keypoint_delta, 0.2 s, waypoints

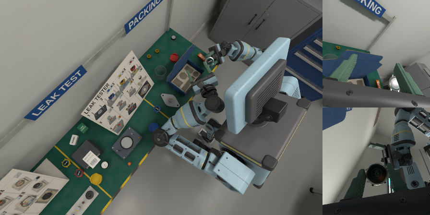R 313 748 465, -65 -38 -67, 48 48 -74, 44. L 216 679 376, -27 23 94, 85 -40 34, 78. Base. Camera 1003, 6 97 25, 100 -6 0

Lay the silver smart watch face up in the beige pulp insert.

R500500500502502497498498503 L545500516510509499508509502
